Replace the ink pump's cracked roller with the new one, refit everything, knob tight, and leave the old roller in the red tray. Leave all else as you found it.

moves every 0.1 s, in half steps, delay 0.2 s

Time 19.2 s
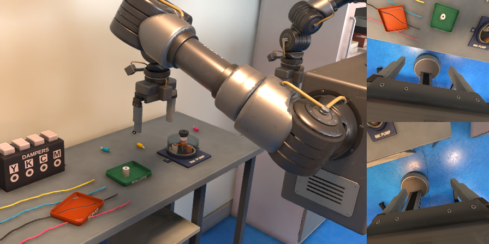C521 R589614584500600500567500575110e640507581 L486614519500600500567500575110e480533459

hold
B503500495
B510500481
R502500501 L501500503 B520499463
B530499446
R502506510 L501504512 B536498437
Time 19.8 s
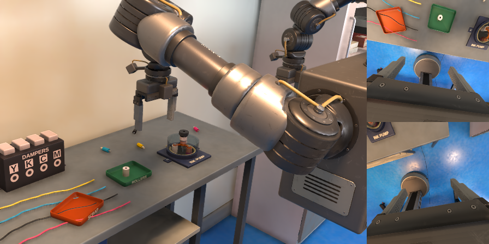C521 R593613586500600501570500571110e644507581 L487613527500600501570500571110e478533468

B537498434
L501500503 B535498435
B531498445
B522499460
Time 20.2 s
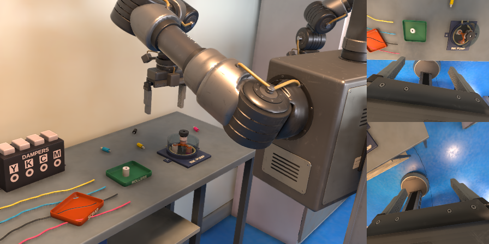C521 R609614599500600500582500557110e659507584 L494614561500600500582500557110e474533504

B512499478
R497498495 L497498493
R495496493 L496498491
hold
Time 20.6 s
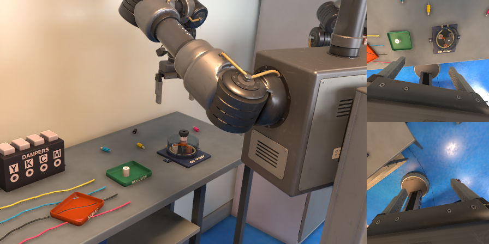C521 R617614603500600500586500550110e665507584 L499614574500600500586500550110e475533518

hold
hold
L501502504500500500460 B500500500
L503508507500504500460
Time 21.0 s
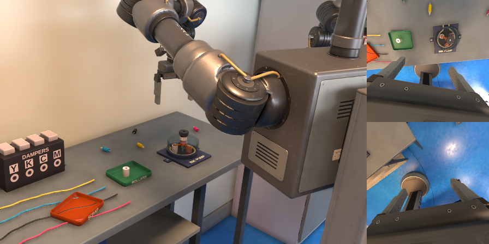C521 R616614602500600500586500551110e664507584 L498614573500600500586500551110e474533518

L506516510500510500460e516498512
L511530523500520500460e528500521
L517544536500528500462e536512531
L521556546500534500500
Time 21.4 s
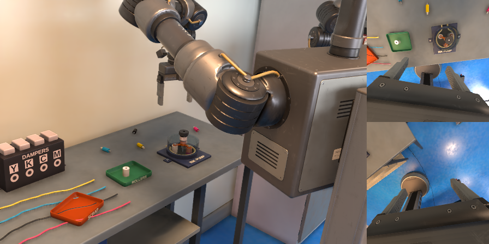C521 R616614602500600500586500551110e664507584 L499617575500600500590500544080e477533520

L522560550500538500500
L520562549500540500500
L520560547502538500500
L521558546502536500500
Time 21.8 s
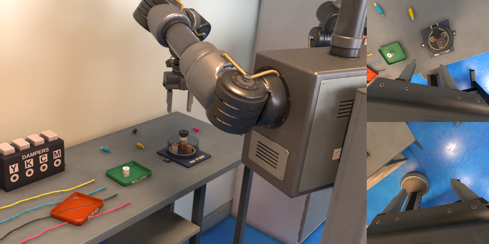C521 R616614602500600500586500551110e664507584 L503629585500600499598500521056e486540528

L520552541502534500500
L515540534500526500500
L509526523502516500500
L504516511502510500500
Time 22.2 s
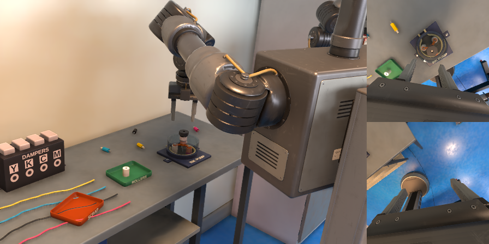C521 R616614602500600500586500551110e664507584 L507639593500600500600500498056e496548535

L501506504
L500502502500502500500
hold
hold
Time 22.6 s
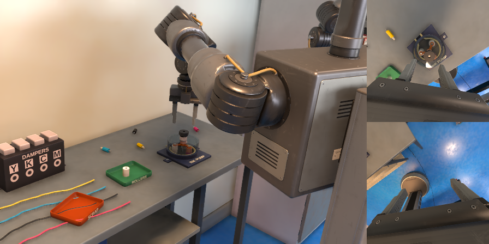C521 R616614602500600500586500551110e664507584 L508641595500600500600500493056e498550536

hold
hold
hold
hold
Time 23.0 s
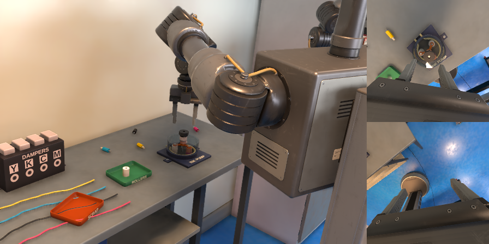C521 R616614602500600500586500551110e664507584 L508641595500600500600500493056e498550536

L500500500500524500500
L500500500500552500500
L500500500500584500500e502496500
L500498500500602500500e500500500
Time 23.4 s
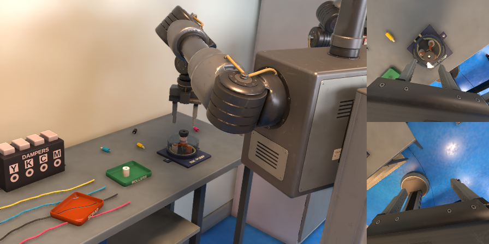C521 R616614602500600500586500551110e664507584 L508641595500600500597500477056e498549536

L500498500500612500500e500500500
L500500498500616500500e500500500
L500500498500616500500e500500500
L500500500500616500500e500500500
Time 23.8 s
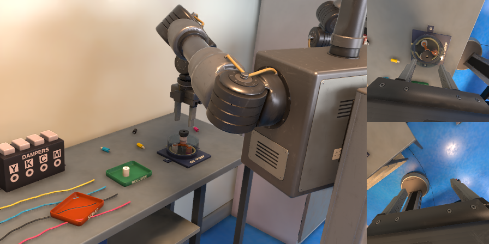C521 R616614602500600500586500551110e664507584 L508641595500600500556500417056e498549536

L500498500500616500500e502498500
L500500500500616500500e502498500
L500500500500616500500e500502500
L500500500500616500500
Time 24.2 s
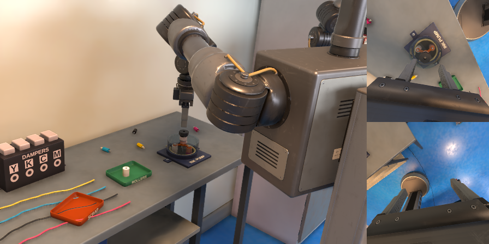C521 R616614602500600500586500551110e664507584 L508641595500600500479500402056e499549536

L498500500500616500500e498502500
L498500500500616500500
L500500500500614500500e498502500
L500498500500612500500e500500500
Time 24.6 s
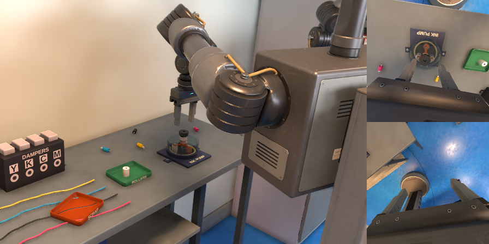C521 R616614602500600500586500551110e664507584 L508641595500600500415500447056e499549536

L500500498500596500500e494506499
L500502500500574500492
L501514504500550500500
L502528509500532500500e508528508
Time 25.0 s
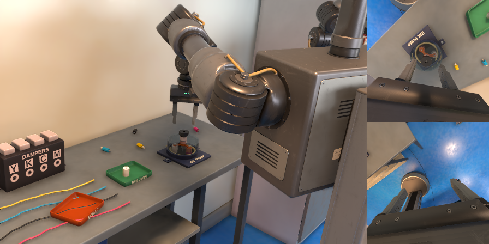C521 R616614602500600500586500551110e664507584 L508641595500600500401500511056e499549536

L504546511500522500500e508546510
L504554511500518500500e510556512
L503546507500512500500e510544508
L502530502e503530505
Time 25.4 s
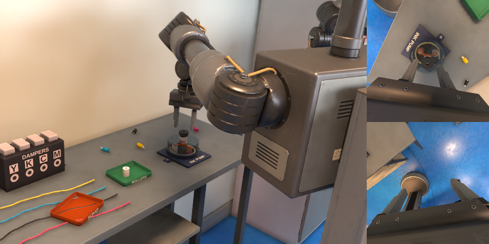C521 R616614602500600500586500551110e664507584 L508649597500600500404500530048e501557538

L498514498
hold
hold
L500500500500500500475
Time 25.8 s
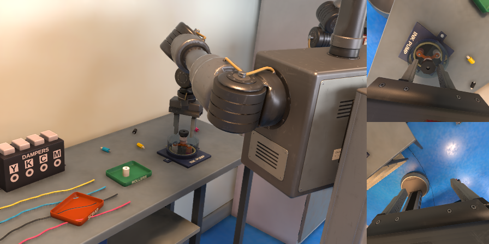C521 R616614602500600500586500551110e664507584 L509653597500600500405500532048e502561539

hold
L500500500
hold
hold
hold
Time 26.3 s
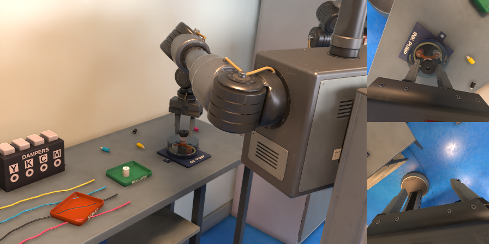C521 R616614602500600500586500551110e664507584 L508653597500600500405500532033e502561539

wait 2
L500498500500474500500
L500498500500446500500
L500498500500416500500
L500498500500396500500
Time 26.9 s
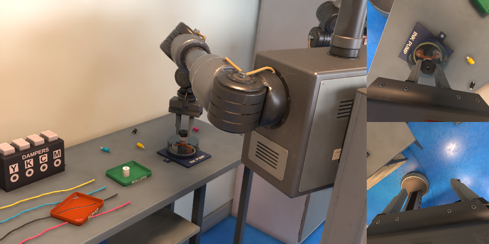C521 R616614602500600500586500551110e664507584 L509653597500600500402500522032e502562539

L500498500500386500500
L500498500500384500500e500516502
L500498500500384500500e500506502
L500498500500384500500
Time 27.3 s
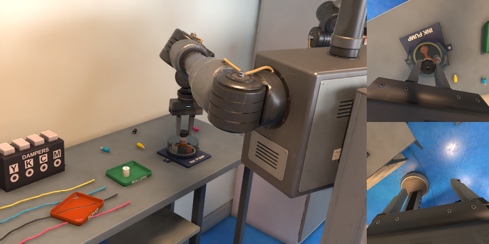C521 R616614602500600500586500551110e664507584 L509653597500600500416500445032e501566539

L500498500500384500500e500500502
L500498500500384500500e500494500
L500498500500386500500e500496500
L498498500500386500500e498502498
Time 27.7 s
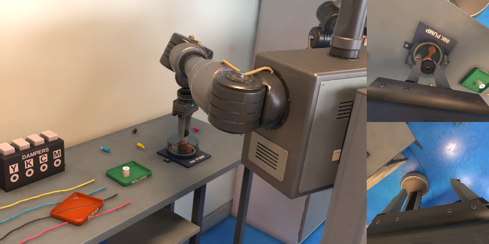C521 R616614602500600500586500551110e664507584 L509653597500600500472500404032e501566539

L498498500500386500500e496498501
L498498500500384502500e502496502
L498498500500386502500e503498503
L500498500500386500500e500500500
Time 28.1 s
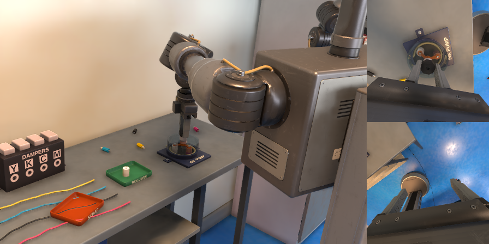C521 R616614602500600500586500551110e664507584 L509653597500600500549500413032e501566539

L500498500500384500500e500498498
L500498500500384502500e503498503
L500498498500386500500e502500500
L500498498500388500500e500502502
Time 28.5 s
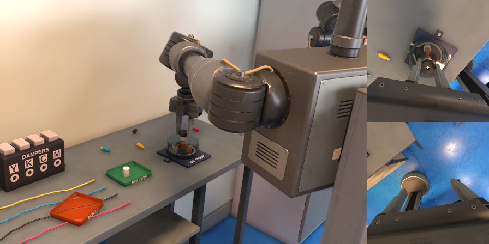C521 R616614602500600500586500551110e664507584 L509653597500600500597500474032e501566539

Re500498502 L500498498500404500500
L500498498500426500500
L500498498500456500500
hold
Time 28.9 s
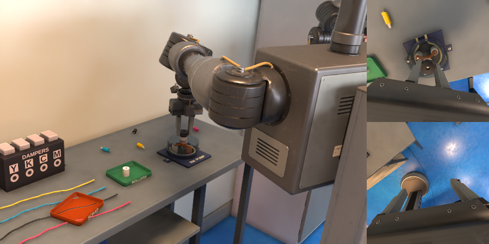C521 R616614602500600500586500551110e664507584 L508653597500600500588500548032e501568539

hold
hold
L500498500500500500510
hold
hold
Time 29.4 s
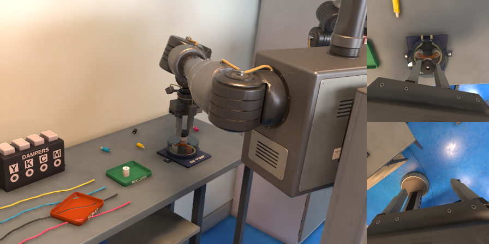C521 R616614602500600500586500551110e664507584 L508653597500600500583500555032e501569539

hold
L500500498498516500500
L500500498498542500500e503486503
L500500500500572500500
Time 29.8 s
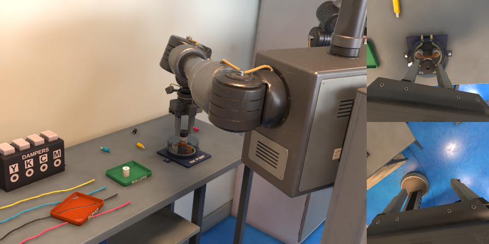C521 R616614602500600500586500551110e664507584 L508653597500600500584500555042e501568539

L500500500502598500500
L500500500500614500500
L498498500500620500500
L500500500500620500500
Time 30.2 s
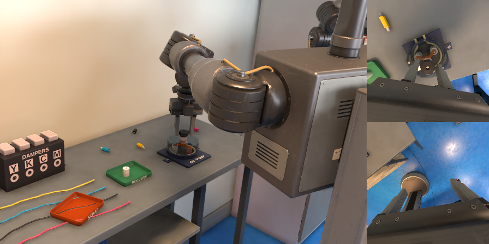C521 R616614602500600500586500551110e664507584 L509653597500600500600500504042e501565539

L500500500500620500500
L500500500500622500500e502488500
L500498500500622500500e502494500
L498498500500620500500e500496500
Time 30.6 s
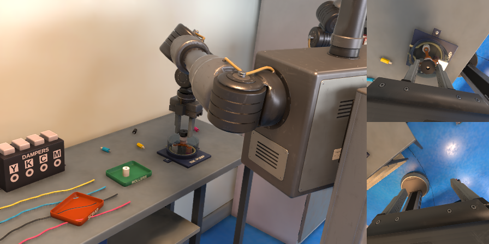C521 R616614602500600500586500551110e664507584 L509653597500600500570500429042e502561539

L498500500500620500500e496498501
L500500498500620500500e498500500
L500500500500622500500e500504500
L500498500500622500500e500500500
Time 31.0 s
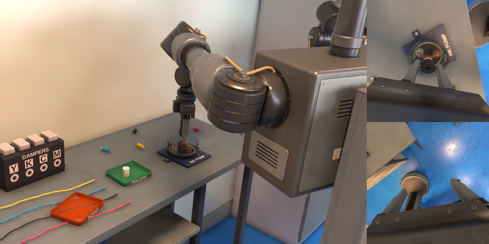C521 R616614602500600500586500551110e664507584 L508653597500600500495500400042e502560539

L500500500500620500500e496500501
L500500500500622500500e496498501
L500500500500622500500e500500500
L500500498500622500500e498500500
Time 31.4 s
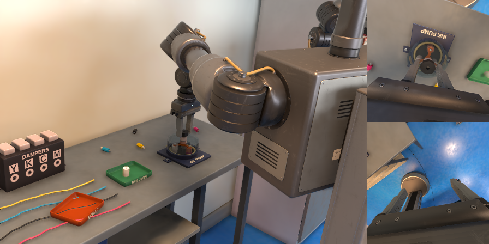C521 R616614602500600500586500551110e664507584 L509653597500600500416500446042e502560539

L500500500500620500500e500502500
L500500500500620500500e500498500
L500500500500620500500e500500500
L500498500500620500500e500498500
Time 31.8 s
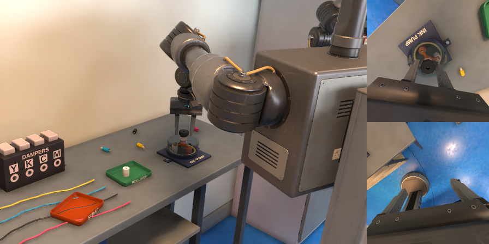C521 R616614602500600500586500551110e664507584 L509653597500600500401500516042e502561539

L500500498500620500500e498500500
L500502498500622500500e498500500
L498500500500622500500e498500500
L498500500500610500500
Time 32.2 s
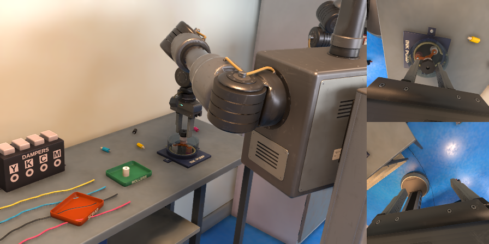C521 R616614602500600500586500551110e664507584 L509653597500600500445500583042e501560538

L500498500500592500500
L500500498498562500500
L500498500500532500500
hold
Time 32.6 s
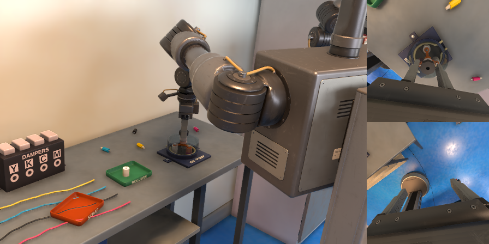C521 R616614602500600500586500551110e664507584 L508653597500600500513500599042e502558539

hold
L500500500500498500484
hold
hold
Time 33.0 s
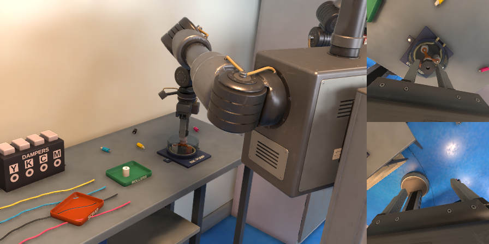C521 R616614602500600500586500551110e664507584 L508653597500600500521500598042e502558538

hold
hold
hold
L500500500500486500493
L500500500500460500504
